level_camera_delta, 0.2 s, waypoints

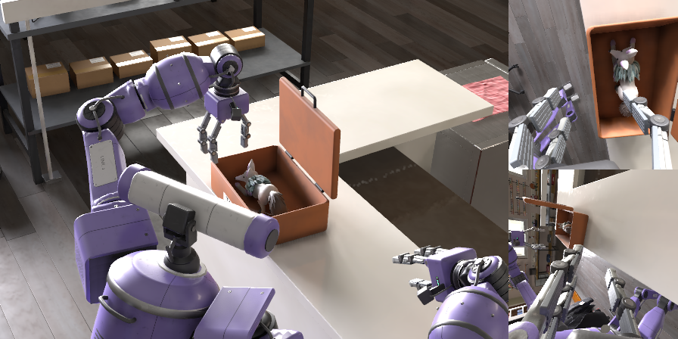R 348 1082 1245, -36 56 75, 24 83 -50, 44. L -54 1120 1765, 0 100 0, 85 0 52, 93. Camera 2378, 1 56 83, 100 -2 0

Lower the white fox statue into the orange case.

done
